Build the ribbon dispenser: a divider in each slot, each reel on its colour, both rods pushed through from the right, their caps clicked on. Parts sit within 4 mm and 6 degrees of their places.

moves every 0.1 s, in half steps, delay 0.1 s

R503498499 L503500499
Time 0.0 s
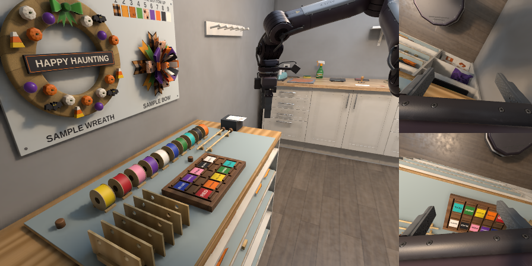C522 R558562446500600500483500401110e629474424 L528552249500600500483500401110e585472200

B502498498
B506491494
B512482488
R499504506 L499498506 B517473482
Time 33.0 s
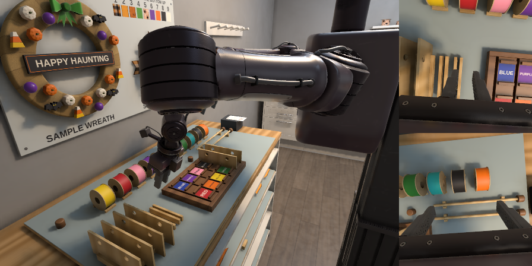C522 R509583533468593519550500586110e605517524 L464604397471594517550500586024e494510319

L451504420
L457504430
L471504449
L483502470
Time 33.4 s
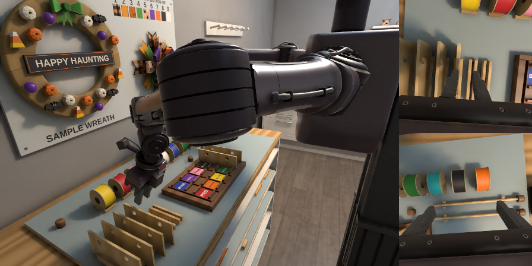C522 R509583532468593519550500586110e604517524 L455605382472594517550500586024e502514306

L493500486
hold
hold
hold
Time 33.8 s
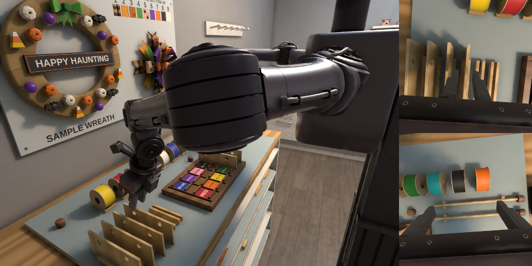C522 R509583533468593519550500586110e604517524 L452606378471594517550500586024e504515303

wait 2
L504498502
hold
L504498502
hold
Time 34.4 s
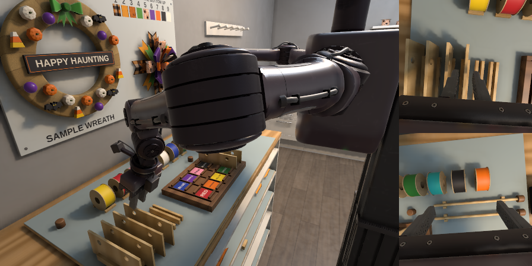C522 R509583532468593519550500586110e604517525 L452606378471594517550500586024e504515304

hold
hold
L503510499
L503524499501500503500
L503540499e493518506
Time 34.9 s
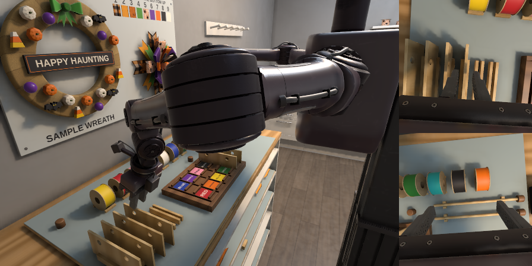C522 R509583532468593519550500586110e604517525 L452607379471594517550500586024e504516304

L503546499
L503538499
L502522501500500500476
L503510499
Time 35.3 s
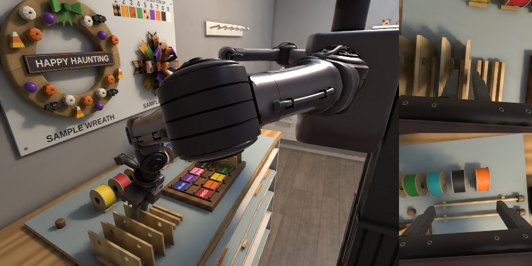C522 R508583532468593519550500586110e604517524 L452616379470594517550500586024e503519305

L503502499
hold
hold
hold
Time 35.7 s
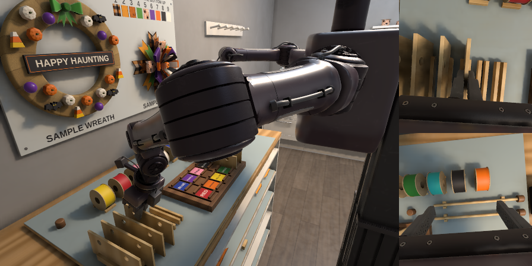C522 R509583532468593519550500586110e604517525 L452617379471594517550500586005e502519306

hold
L503482499
L504462502
L508436510
L518424524
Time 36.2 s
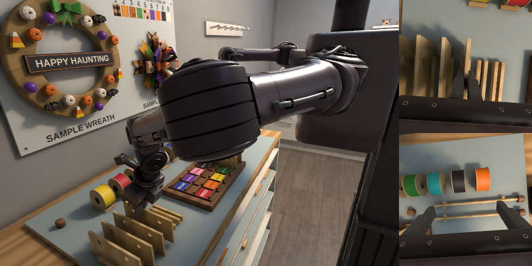C522 R508583532468593519550500586110e604517525 L452614379471594517550500586005e503518305

L536446552
L552478579498500499500e459476556
L560498589
L559500591498500499500
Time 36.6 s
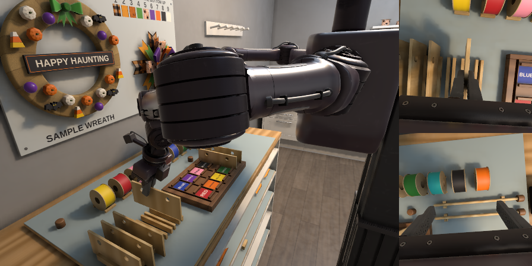C522 R509583532468593519550500586110e604517524 L459603389471594517550500586005e499515309

L560500589499500497500
L559498587
L562500586501500498500e467488601
L560500589501500498500
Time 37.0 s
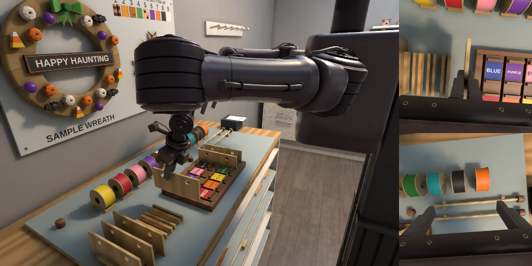C522 R509583533468593519550500586110e604517524 L472603409472595516550501587005e490512328

L559500588499500497500
L559500588
L559500587
L560500585501500498500
